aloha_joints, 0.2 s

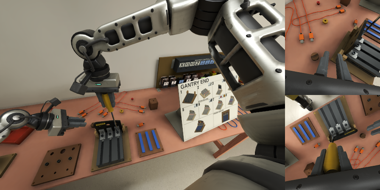R joints 121 14 -114 96 -60 74 94, 412 -20 273, -1 0 -100, 39 92 0, 25. L joints 49 48 -57 93 -83 59 129, 488 126 131, 15 -70 -70, -98 -20 -1, 18. Torso joints 476. Base. Camera 118 -35 539, 70 -31 -64, -41 -91 0
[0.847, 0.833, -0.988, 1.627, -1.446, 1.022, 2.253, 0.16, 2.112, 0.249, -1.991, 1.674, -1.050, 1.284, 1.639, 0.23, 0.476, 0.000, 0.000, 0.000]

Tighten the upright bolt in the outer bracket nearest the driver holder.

[0.846, 0.833, -0.988, 1.627, -1.447, 1.022, 2.253, 0.16, 2.052, 0.273, -1.914, 1.675, -1.117, 1.346, 1.154, 0.14, 0.476, 0.000, 0.000, 0.001]
